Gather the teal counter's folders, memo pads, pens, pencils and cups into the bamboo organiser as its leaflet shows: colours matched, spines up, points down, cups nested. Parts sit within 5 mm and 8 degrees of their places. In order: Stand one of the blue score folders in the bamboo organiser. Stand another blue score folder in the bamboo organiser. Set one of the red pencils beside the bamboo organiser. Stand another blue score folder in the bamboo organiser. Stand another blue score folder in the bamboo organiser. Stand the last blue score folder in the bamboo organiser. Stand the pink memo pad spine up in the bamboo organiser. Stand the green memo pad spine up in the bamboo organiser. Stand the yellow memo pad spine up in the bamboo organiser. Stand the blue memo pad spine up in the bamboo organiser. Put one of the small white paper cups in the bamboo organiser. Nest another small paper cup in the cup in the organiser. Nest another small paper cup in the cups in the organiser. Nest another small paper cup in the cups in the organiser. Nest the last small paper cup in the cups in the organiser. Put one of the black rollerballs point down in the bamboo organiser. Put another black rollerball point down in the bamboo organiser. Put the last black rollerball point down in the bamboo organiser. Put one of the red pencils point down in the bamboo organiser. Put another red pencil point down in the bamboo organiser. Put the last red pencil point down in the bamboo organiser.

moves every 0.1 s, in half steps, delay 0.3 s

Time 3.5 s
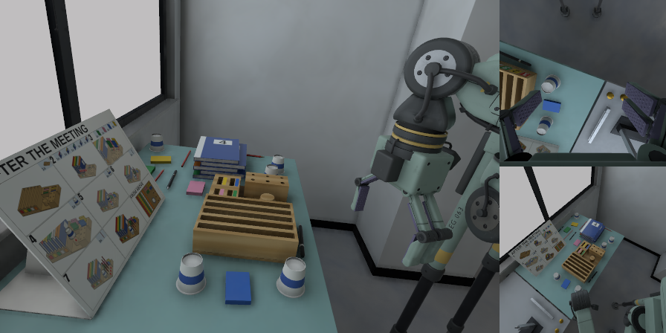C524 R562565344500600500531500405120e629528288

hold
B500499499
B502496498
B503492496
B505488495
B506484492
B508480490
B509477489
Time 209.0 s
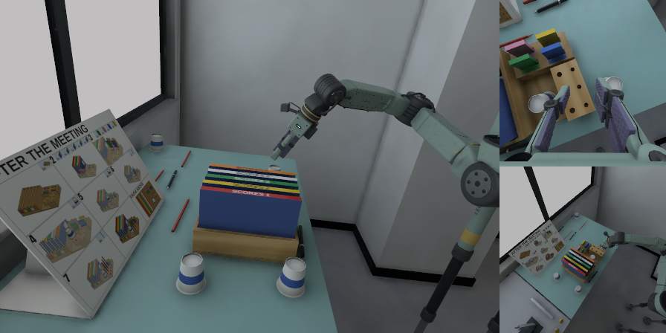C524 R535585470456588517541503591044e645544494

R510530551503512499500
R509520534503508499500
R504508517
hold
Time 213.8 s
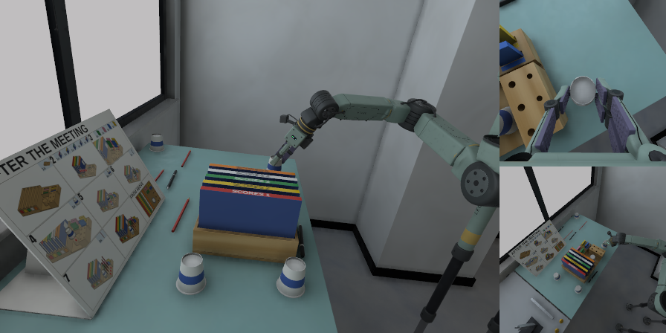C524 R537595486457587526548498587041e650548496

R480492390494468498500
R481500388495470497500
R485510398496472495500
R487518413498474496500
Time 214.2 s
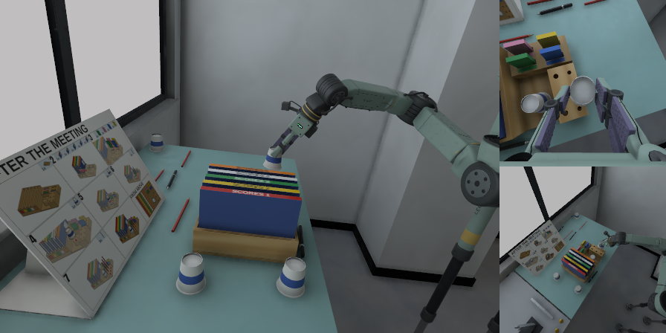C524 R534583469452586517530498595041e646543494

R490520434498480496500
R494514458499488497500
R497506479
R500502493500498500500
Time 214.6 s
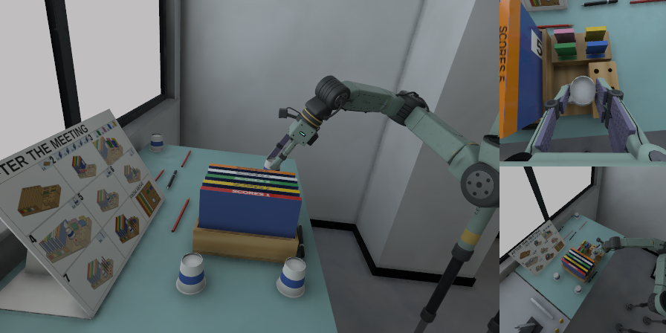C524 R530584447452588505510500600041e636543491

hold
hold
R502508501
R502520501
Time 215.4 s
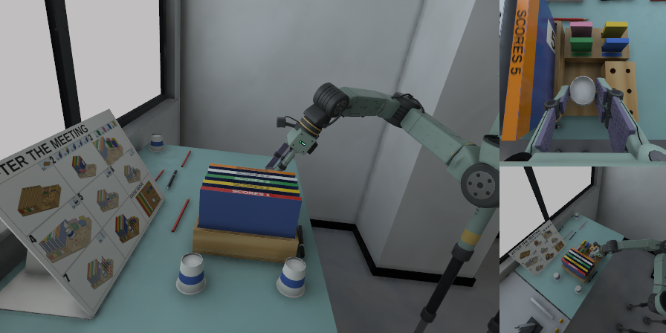C524 R530589441453588502504500600041e633545491

R500538500
R500528500500500500515
hold
R500506500
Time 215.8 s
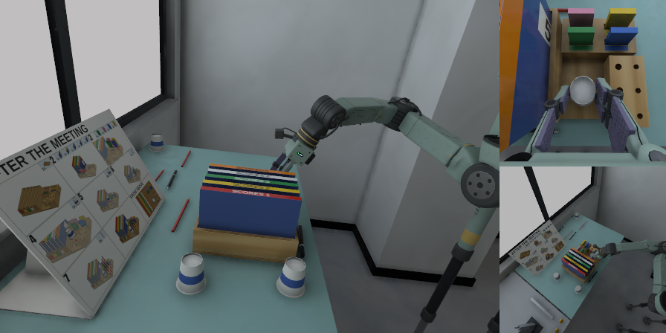C524 R530597441453588502504500600041e633548492

hold
R500500500
hold
hold
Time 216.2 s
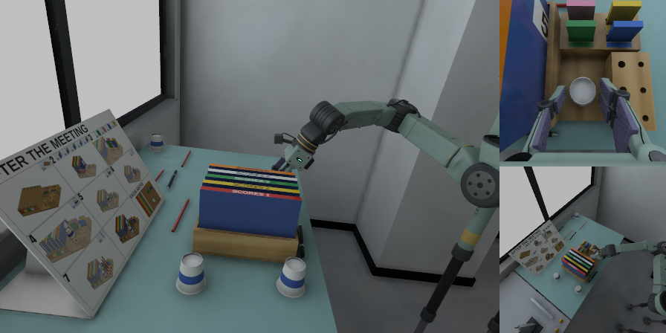C524 R530600441453588502504500600056e633550492

hold
R500482500
R501462503497498501500
R502436508493496503500
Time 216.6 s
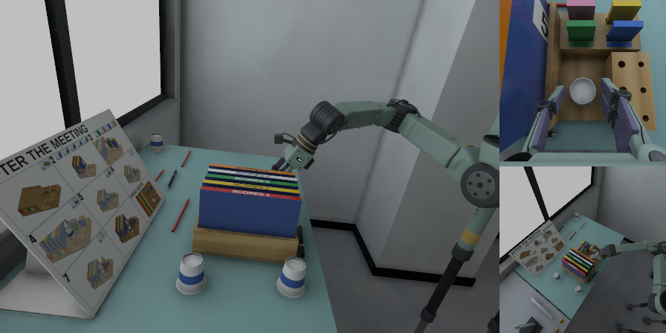C524 R530600441453588502504500600056e633550492

R504420512490494505500
R504404500491492506500
R506400480491490506504
R507414448493484507500
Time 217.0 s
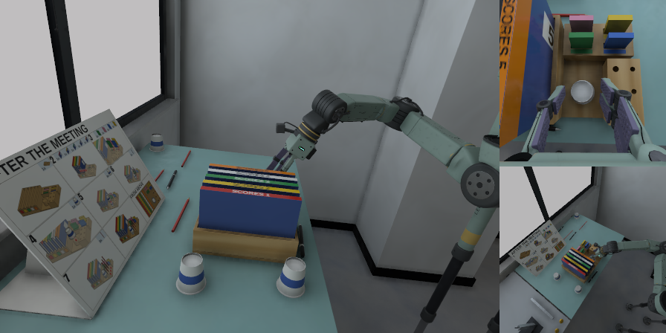C524 R530590442452588499503503600056e634548492

R506436423496480507500
R506460402497478505500
R505478392497478505500
R505488389497476505500
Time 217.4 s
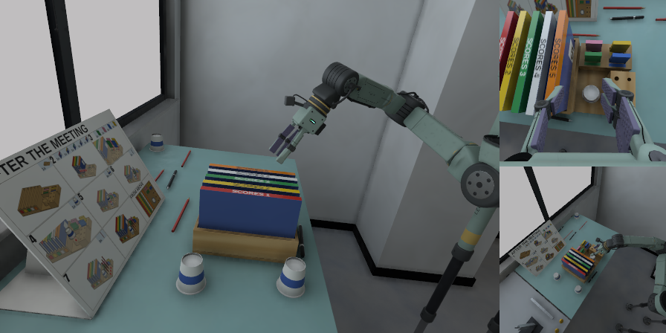C524 R532571436448585489493509599060e636544492

R506492390498476503500
R510494392496476502500e449502476
R511494391495476504500
R511496391498476503500
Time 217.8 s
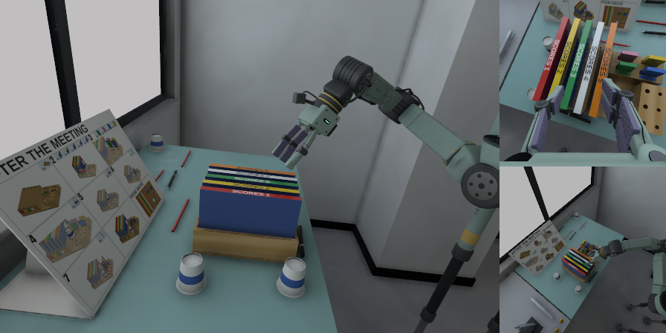C524 R533567413448583479476510597060e628541488

R511500391501478503500
R513514394506480499500
R516530401509484497500
R515550424513492494500
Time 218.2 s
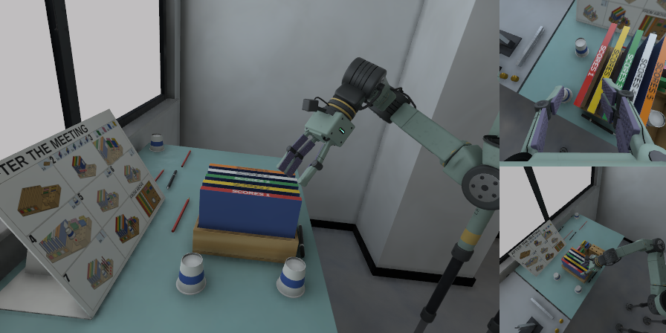C524 R535566390451581469460510591060e617540482

R516560449516498494500e452500457
R513554473516502494500e454522468
R508540488510502495500e470520481
R504520498505502496500e489504491
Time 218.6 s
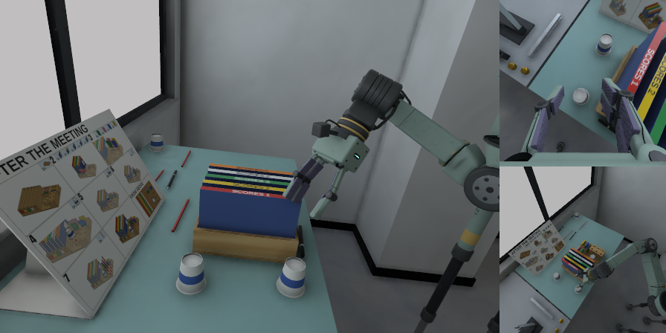C524 R538573372456585472452504588060e605535471

R503506499e498500496
hold
hold
R500514500
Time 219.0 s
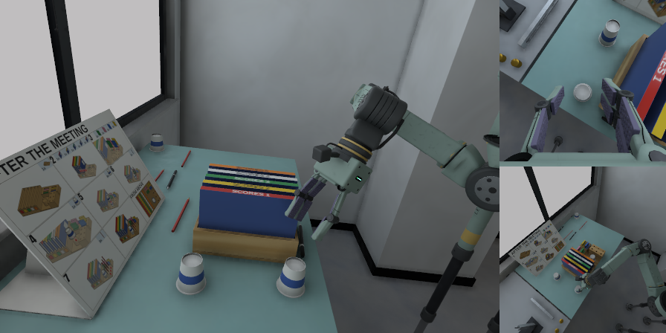C524 R540580369459588478454500589060e599538466

R500532500
R500550500
R500560500
R500566500
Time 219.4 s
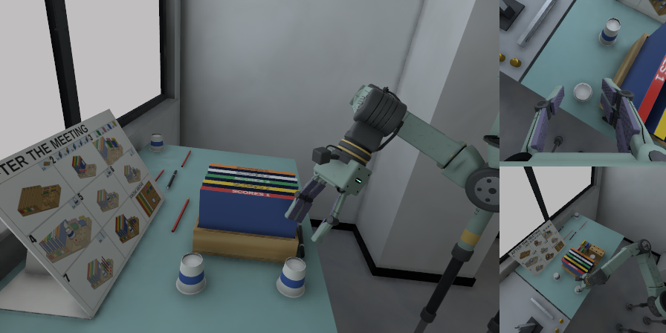C524 R540582369459588478454500589060e599538466

R500568500
R500562500
R500552500
R502540501
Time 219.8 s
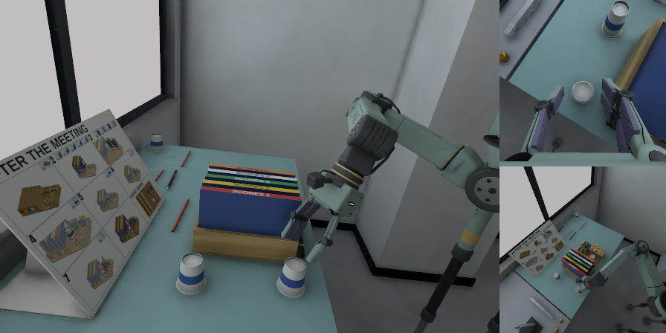C524 R540595369459588478454500589060e597543467

R503528499
R500514500
hold
hold
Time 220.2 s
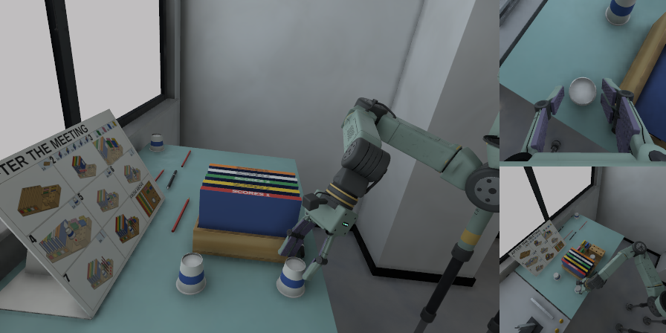C524 R540606369459588478454500589060e596548467

R500500500500500500481
hold
hold
hold
hold
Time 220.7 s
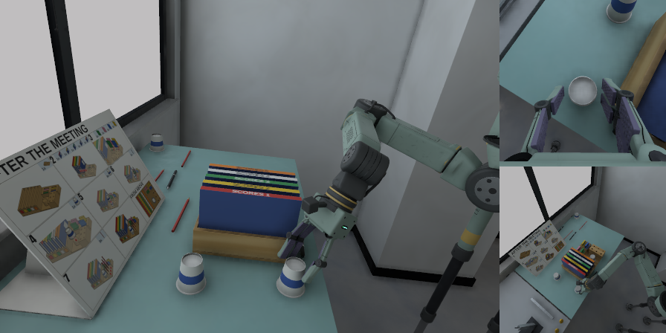C524 R540607369459588478454500589060e596549467

hold
hold
hold
hold
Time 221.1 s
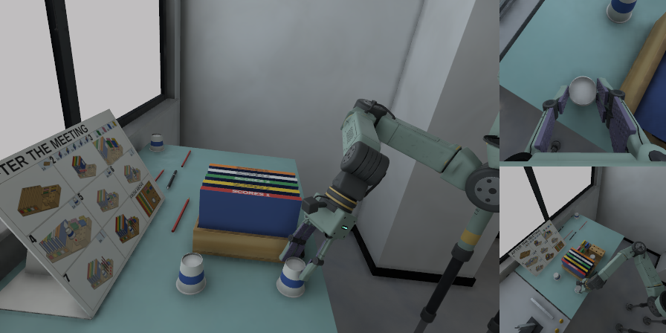C524 R540607369459588478454500589044e596549467

hold
hold
hold
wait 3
R500482500
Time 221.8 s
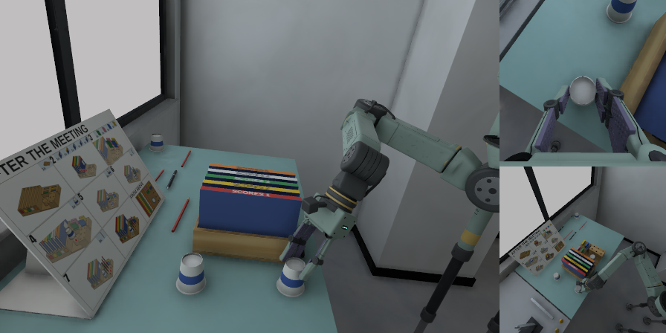C524 R540607369459588478454500589042e596549467

R502462501499502502500
R504436500494506506500
R504418500490508508500
R501402506486510510500
R501396510484508511500
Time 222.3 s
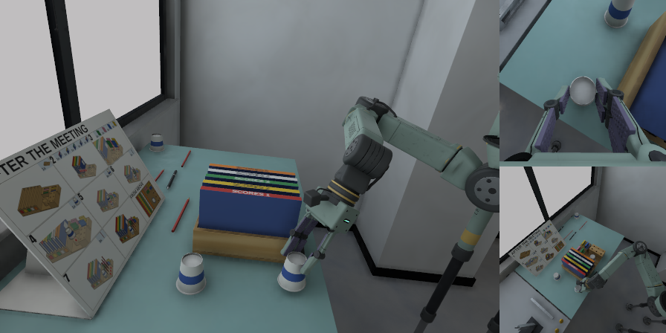C524 R540602369458588478455501589042e597547468

R498392518484508511500
R495396526485508509500
R493402541485508509500
R489410557487510509500
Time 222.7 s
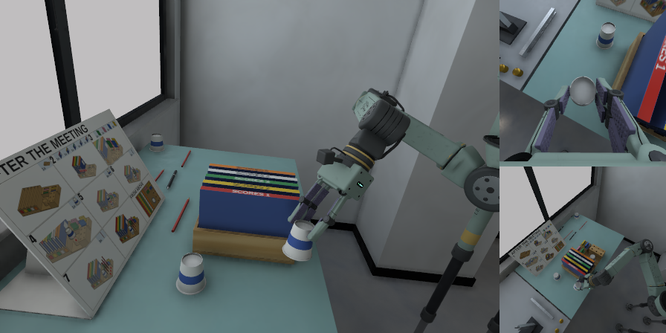C524 R540580371450582472460507591042e602542471

R488430578494512506500
R487452591501514503500
R485468605506516502500
R486480607509518501500e547502527
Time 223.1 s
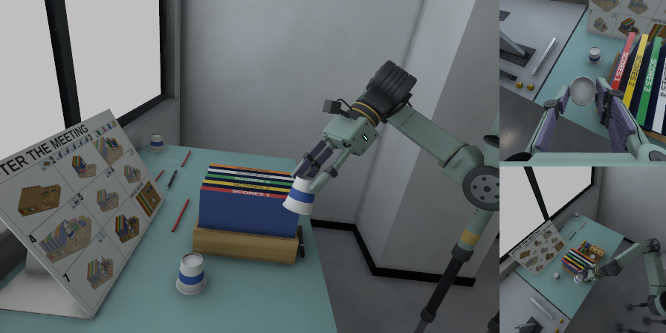C524 R539560380443575468466513593042e611539477

R487492608513518499500
R489498609514518497500
R491504611514518497500
R492512609515518495500
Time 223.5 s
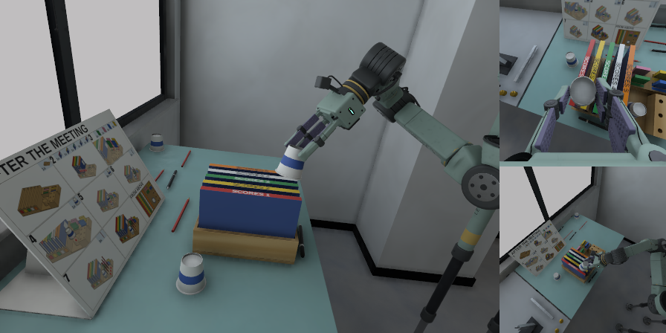C524 R536554402439576478477509597042e622539484

R490530605514518493500
R489548595509518489500
R487572572506516487500
R485588552503514485500
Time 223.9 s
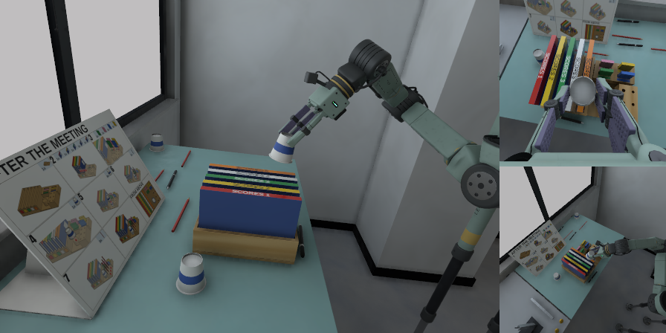C524 R534556426439579494490499599042e631539488

R488594530498512484500
R489586517494510487500
R493564507497506491500
R495542504497504493500
